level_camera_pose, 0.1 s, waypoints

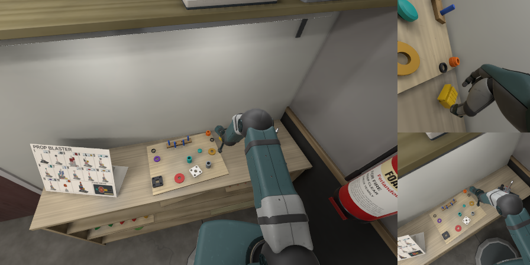R 157 871 681, 37 85 37, -59 -9 81, 35, tips 15 12 124, 15 81 125, 6 43 74. Base. Head 11 51. Camera 927, 0 78 63, 100 0 0
R539718420537585537441491581035t500500500i500500500m500500500 B500500500 E500500

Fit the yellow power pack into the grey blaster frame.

R540723421544579542432500573035m500500499 E497500
